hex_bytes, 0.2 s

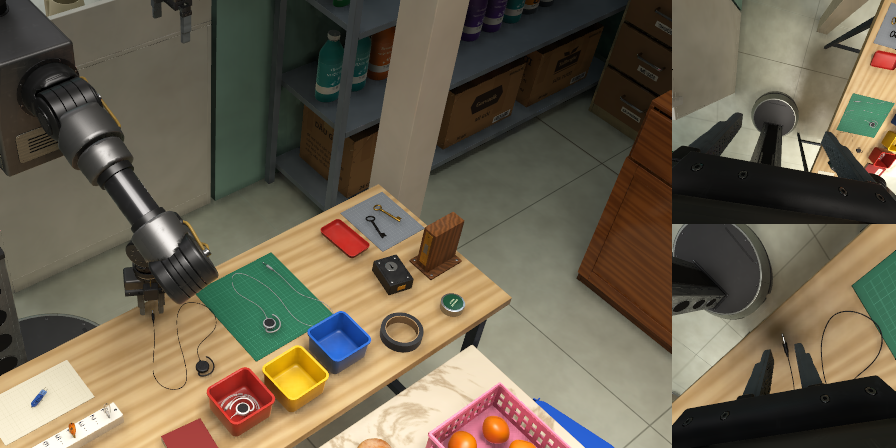R -259 1639 1347, 0 100 0, 98 0 21, 30. L -265 1198 1832, 0 100 0, 64 0 -77, 110. Camera 1673, 7 70 71, 100 -10 0

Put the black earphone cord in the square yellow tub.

80E7FB811800800800B9D800800800800800800000
